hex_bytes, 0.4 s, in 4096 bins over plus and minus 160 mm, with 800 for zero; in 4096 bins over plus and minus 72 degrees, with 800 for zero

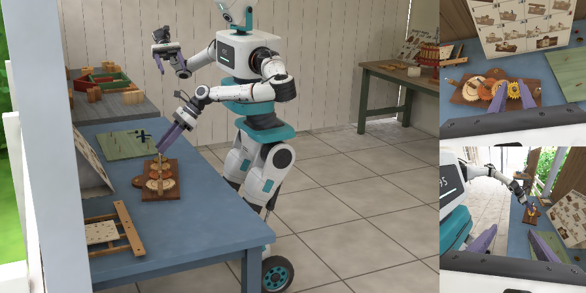R -212 495 2235, 29 46 -84, -95 4 -31, 88. L -229 687 1770, -65 72 -25, -35 0 94, 30. Base. Camera 784, 0 36 93, 100 1 0

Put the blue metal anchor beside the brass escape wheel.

6B4B04AF87B7796819BBC8366234BC7527D88B8C3B800800800
